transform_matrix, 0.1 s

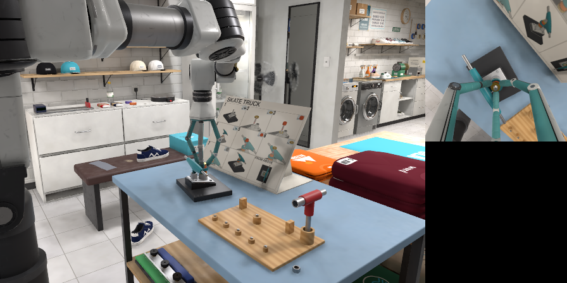R 556 194 93, 0 0 -100, 37 -93 0, 21, tips 0 -17 199, 13 8 199, -15 9 200. Base. Camera 28 -695 437, 52 82 -25, 84 -54 0
matrix: 0.928 0.372 0.004 0.556 0.372 -0.928 0.003 0.194 0.005 -0.002 -1.000 0.093; gripper: 0.021; thumb: 0.000 -0.017 0.199; index: 0.013 0.008 0.199; middle: -0.015 0.009 0.200
base: 0.000 0.000 0.000

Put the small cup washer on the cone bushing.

matrix: 0.928 0.372 0.003 0.556 0.372 -0.928 0.003 0.194 0.004 -0.002 -1.000 0.093; gripper: 0.017; thumb: 0.000 -0.016 0.199; index: 0.012 0.008 0.199; middle: -0.014 0.008 0.200
